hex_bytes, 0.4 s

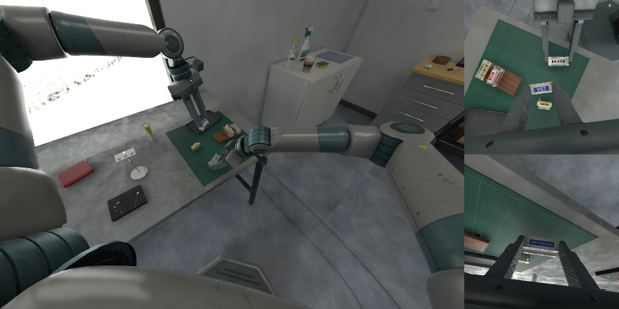R -61 529 423, -57 76 29, -46 0 -89, 65. L -120 377 510, 25 96 -10, -35 -1 -94, 39. Camera 569, 0 75 66, 100 0 0

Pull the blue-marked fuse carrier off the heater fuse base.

8687FA86F80080080052B57651B76E86881068AC54
